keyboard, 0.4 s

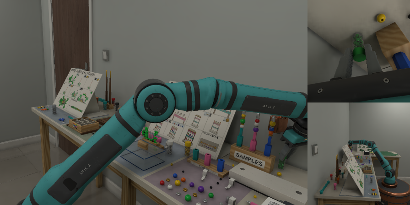R 523 375 799, -15 94 31, -91 0 -42, 24. Base. Camera 1233, 1 23 97, 100 -5 0

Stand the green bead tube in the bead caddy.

> r55 s1 x24
